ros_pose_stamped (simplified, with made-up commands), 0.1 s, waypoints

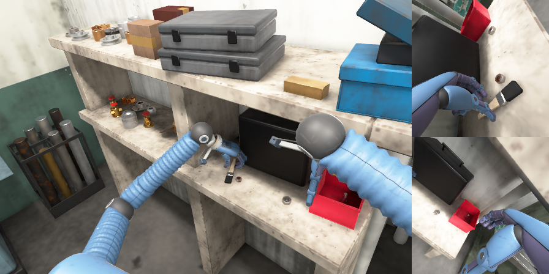R 632 -42 296, 0 0 -100, 100 0 0, 116, tips 15 -27 139, 23 111 142, 6 111 142, -11 111 137. L 780 411 35, 25 19 -95, -64 77 -1, 35, tips 15 -17 144, 24 -67 142, 7 -67 142, -9 -32 71. Camera 98 -236 816, 54 63 -55, 71 -70 -10
right_pose: {position: {x: 0.6318, y: -0.0415, z: 0.2956}, orientation: {x: -0.707, y: -0.707, z: 0.001, w: 0.000}}
right_gripper: {position: 0.1162}
right_thumb: {thumb_x: 0.0150, thumb_y: -0.0270, thumb_z: 0.1387}
right_index: {index_x: 0.0230, index_y: 0.1107, index_z: 0.1422}
right_middle: {middle_x: 0.0061, middle_y: 0.1109, middle_z: 0.1421}
right_ring: {ring_x: -0.0106, ring_y: 0.1115, ring_z: 0.1375}
left_pose: {position: {x: 0.7800, y: 0.4111, z: 0.0348}, orientation: {x: -0.335, y: 0.929, z: 0.049, w: 0.151}}
left_gripper: {position: 0.0355}
left_thumb: {thumb_x: 0.0153, thumb_y: -0.0166, thumb_z: 0.1444}
left_index: {index_x: 0.0236, index_y: -0.0672, index_z: 0.1418}
left_middle: {middle_x: 0.0066, middle_y: -0.0669, middle_z: 0.1419}
left_ring: {ring_x: -0.0088, ring_y: -0.0316, ring_z: 0.0708}

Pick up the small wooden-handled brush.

right_pose: {position: {x: 0.6318, y: -0.0414, z: 0.2957}, orientation: {x: -0.707, y: -0.707, z: 0.001, w: 0.000}}
left_pose: {position: {x: 0.7729, y: 0.4182, z: 0.0198}, orientation: {x: -0.379, y: 0.917, z: 0.036, w: 0.120}}
left_thumb: {thumb_x: 0.0152, thumb_y: -0.0158, thumb_z: 0.1441}
left_index: {index_x: 0.0239, index_y: -0.0675, index_z: 0.1423}
left_middle: {middle_x: 0.0068, middle_y: -0.0671, middle_z: 0.1421}
left_ring: {ring_x: -0.0087, ring_y: -0.0322, ring_z: 0.0704}
